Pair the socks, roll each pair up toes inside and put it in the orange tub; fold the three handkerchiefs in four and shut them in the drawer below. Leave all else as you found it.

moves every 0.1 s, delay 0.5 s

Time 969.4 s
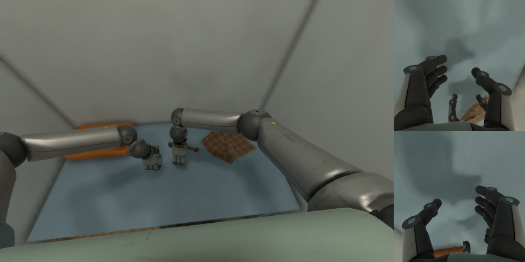C553 R483685346497600504484503401065t500455645i523537647m500538647r477538647e549588322 L448682340504596527512473595047t500533645i523469647m500469647r477469647e386577291 E494553

R542498504505507497500t500501500i500499500m500499500r500499500e529492499 L532499516503514499500t500501500m500501500r500501500
R537499503505506498500t500502500 L532499515503513499500t500503501
R533499502503506498500i500499500m500499500r500499500 L532499515503512499500
R530500501502506499500t500508498i500497499m500497499r500496499 L531499516502511499500
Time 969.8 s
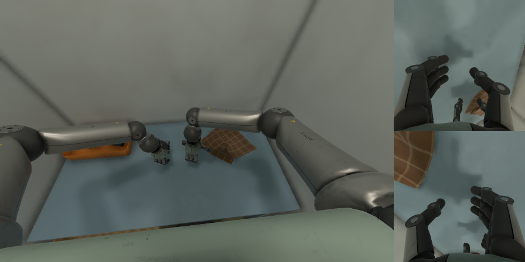C553 R501683349501599512474512404049t500463645i523530647m500530647r477530647e565588323 L461681349511595530531468590041t500529645i523471647m500471647r477471647e392578297 E494553

R526500501501505499500t500503500i500501500m500501500r500500499 L531500516501509499500
R526501501501504499500t500502500i500501500m500501500r500501500 L532501515501509499500e531500514
R525502500501504500500 L533502514501509499500
R524502500501505500500 L533502515501509499500
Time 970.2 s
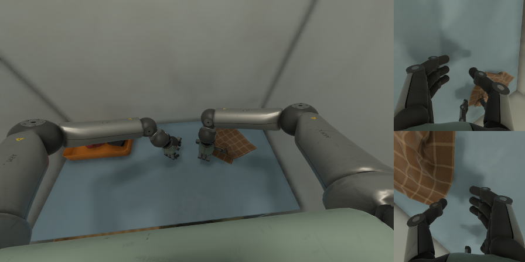C553 R519682352506598519465520408043t500467645i523528647m500528647r477528647e579583323 L475681356518593532548464580039t500529645i523472647m500472646r477472646e400579303 E494553

R522502500501505500500 L533503513500509500500
R521504500501505500500 L534503513500509500500
R520505500501504500500 L535504513501509499500
R519505499500504499500 L534504513501509499500
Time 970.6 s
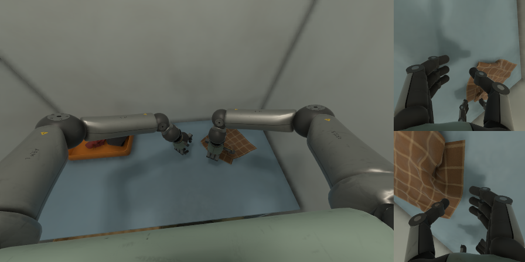C553 R529683353509598520459522411039t500470645i523527646m500527646r477527646e588583321 L487682363523592530557462573039t500529645i523472647m500472646r477472646e412579308 E494553

R515504499500504499500 L531504511501508499500
R512504499501504500500 L527503509501507499500
R508503499501503500500 L520502506501505500500
R505502499 L514501504500503500500
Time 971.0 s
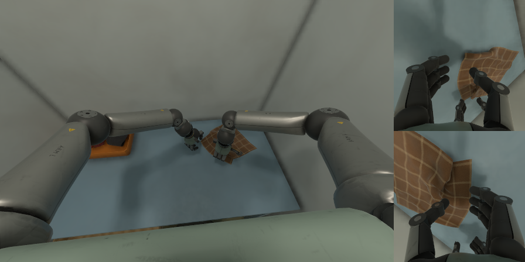C553 R539684353510597521453523415039t500470645i523528646m500527647r477528646e595582318 L502683370528592527567461564039t500529645i523472647m500472646r477472646e427580313 E494553

R502501499500501500500 L506500501500502500500
hold
hold
hold
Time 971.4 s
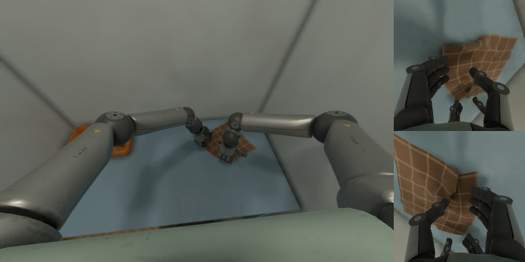C553 R547687353512597521447524419039t500470645i523528646m500527647r477528646e600583315 L517685376532592524574460554039t500529645i523472647m500472646r477472646e444582313 E494553

hold
hold
R500501500 L500502499
R501504501 L499505498500500499500
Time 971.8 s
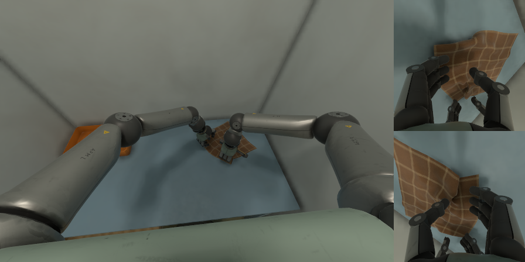C553 R548688353512597520446524419039t500470645i523528646m500527647r477528646e600583315 L520686377533592523576460552039t500529645i523472647m500472646r477472646e449583313 E494553

R501505501 L499506498
R501505501501500499500 L499505498
R501505501 L500505498
R501505501 L499506498
R501504501 L498506498
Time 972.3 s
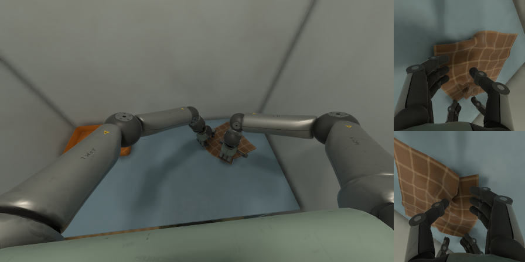C553 R548688353512597520446524419039t500470645i523528646m500527647r477528646e601583315 L520686377533592523576460552039t500529645i523472647m500472646r477472646e450583313 E494553

R501504500 L498505498
R501502500
hold
hold
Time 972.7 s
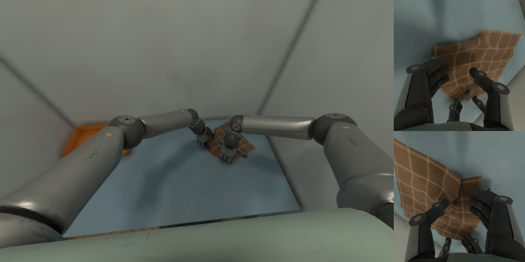C553 R549691354513597521446525419039t500470645i523528646m500527647r477528646e600585314 L520689376533591523575460552039t500529645i523472647m500472646r477472646e451585312 E494553

hold
hold
R499499499
hold
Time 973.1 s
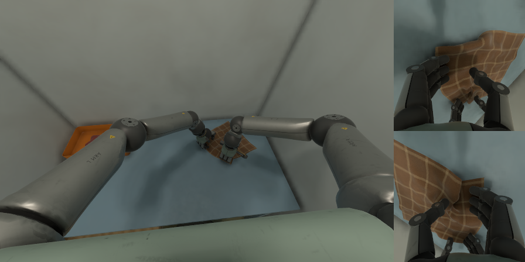C553 R550693355513597521446525419039t500470645i523528646m500527647r477528646e600585314 L520692376533591523575460552039t500529645i523472647m500472646r477472646e452587311 E494553

hold
R499500499
R499502498 L499501498501500499500
R499503498 L499502499
R499502499
L499500499
R500501499 L499501499
R499501499500499500500 L498501497500499500500
R497501497500498500500 L496501494499497500500
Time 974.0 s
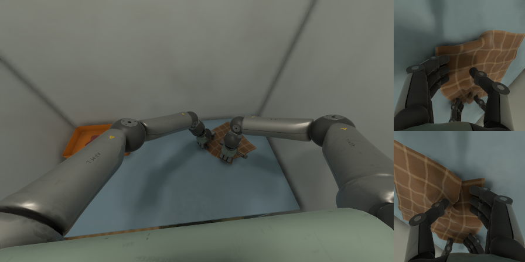C553 R550694355513597521446525419039t500470645i523528646m500527647r477528646e600586314 L520692376534591523575459551039t500529645i523472647m500472646r477472646e452587311 E494553

R495501496500498500500i500501501 L494501492499496500500
R494501495500497500500m500502500 L492502491499496501500
R494501494500497500500i500503501 L491503491500495501500i500497501
R493502494500497500500 L490503490500494501500i500496501m500498501r500498501
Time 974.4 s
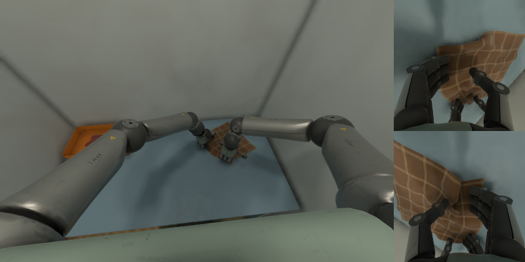C553 R550694355513597521446525419039t500470645i523527646m500527646r477528646e599586314 L520693377534591524575459551039t500529645i523473646m500472646r477472646e452588311 E494553

R493502493500496500500i500504501m500502501 L490504488499494500500i500495501m500497501r500497501
R492502493500496500500i500505502m500503501r500502501 L489505488499494500500i500494501m500496501r500496501
R492502493500496500500 L488505487499494501500i500493502m500495501r500495501
R491503492500495500500i500506502 L487506487498493501500i500491502m500494502r500494502
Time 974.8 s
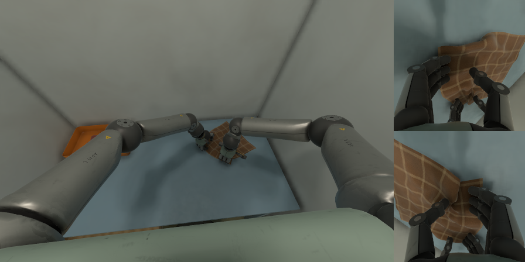C553 R548694354512597521450524417039t500470645i523526646m500527646r477527646e599586314 L518693374532592525572460556037t500529645i523475646m500474646r477474646e449588311 E494553

R490503492500495500500m500504501 L487507486498493501500m500493502r500493502
R490503491500495500500i500508502r500503501 L486507485499493501500i500489503m500492502r500492502
R490503491500495500500 L484508483499492501500i500488503m500491502
R490503491500495500500i500509502m500505502r500504501 L483509483498492501500m500490502r500491502
